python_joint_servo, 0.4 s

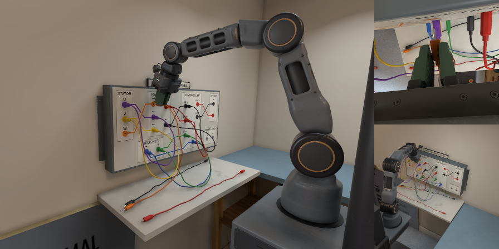R joints -14 12 87 -7 57 14, 566 110 349, 42 1 -91, 4 -100 1, 12. Torso joints 503. Base. Camera -62 615 378, 69 -71 -15, -72 -70 3
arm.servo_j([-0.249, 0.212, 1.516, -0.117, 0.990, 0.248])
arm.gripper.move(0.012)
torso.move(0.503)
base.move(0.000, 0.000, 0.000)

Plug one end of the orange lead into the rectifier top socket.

arm.servo_j([-0.236, 0.260, 1.453, -0.108, 1.002, 0.225])
arm.gripper.move(0.000)
